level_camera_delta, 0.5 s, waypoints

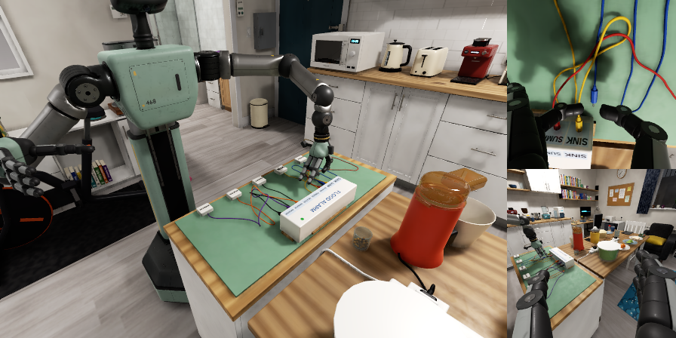R -406 243 440, 98 15 -10, -9 -8 -99, 126, tips 0 -75 145, 23 74 147, 0 74 147, -23 74 147. L 256 569 859, 5 99 -14, 78 5 62, 21, tips 0 20 129, 23 -98 133, 0 -18 131, -23 -101 131. Base. Camera 624, -2 53 85, 100 4 0

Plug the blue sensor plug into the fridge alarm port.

R500500500500500500500 L503519496500500500499t500500500i500496496m500499499r500497497
